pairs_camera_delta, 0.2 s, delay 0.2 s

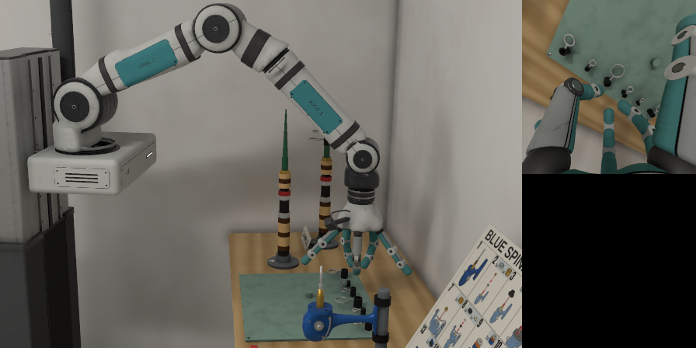R 216 203 1559, -1 97 25, 20 -24 95, 31, tips 0 -25 145, 113 -37 129, 13 18 146, -13 18 146, -109 -35 133. Camera 681, 1 -97 -25

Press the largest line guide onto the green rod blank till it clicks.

position x=+5 y=+27 z=+2 rotation rx=+0.0 ry=+2.3 rz=+0.7 grip=+3 thumb thumb_x=+0 thumb_y=-1 thumb_z=+1 index index_x=-1 index_y=+0 index_z=+0 middle middle_x=+1 middle_y=+2 middle_z=+1 ring ring_x=-1 ring_y=+2 ring_z=+1 little little_x=-4 little_y=-1 little_z=-4
